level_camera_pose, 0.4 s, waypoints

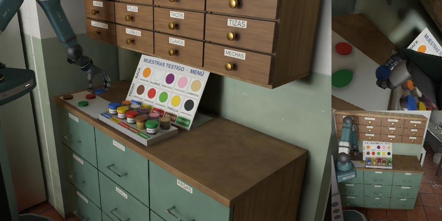R -324 557 1620, -1 100 0, 80 1 60, 46, tips 16 16 124, 21 77 125, 4 77 125. Base. Camera 1500, 0 38 92, 100 0 0
R419639655499600500580501560046t500500500i500500500m500500500 B500500500

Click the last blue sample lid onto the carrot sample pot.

R442638641500600500590500545031t501507499i500495500m501498500
